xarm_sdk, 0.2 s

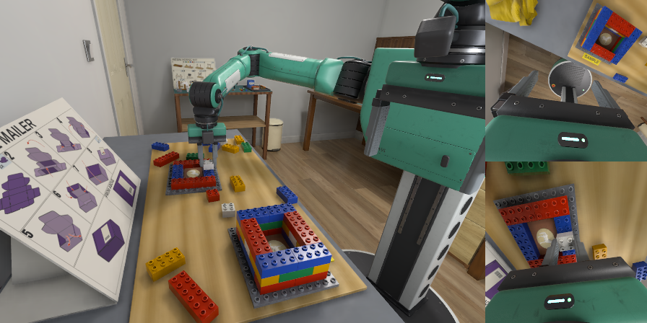R 529 -389 60, 0 0 -100, -95 32 0, 30. L 455 133 259, 0 0 -100, 0 -100 0, 110. Base. Camera 799 264 389, -47 -77 -42, -86 51 3
right.set_servo_cartesian([529.1, -388.8, 59.9, 179.7, -0.1, -108.4])
right.set_gripper_position(234)
left.set_servo_cartesian([454.6, 133.0, 259.3, -179.9, 0.1, 0.0])
left.set_gripper_position(850)
base.move(0.0, 0.0, 0.0)

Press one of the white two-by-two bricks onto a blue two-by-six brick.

right.set_servo_cartesian([528.9, -389.0, 53.2, 179.8, -0.1, -108.4])
right.set_gripper_position(0)
left.set_servo_cartesian([454.7, 133.0, 259.2, -179.9, 0.1, 0.0])
base.move(0.0, 0.1, 0.0)
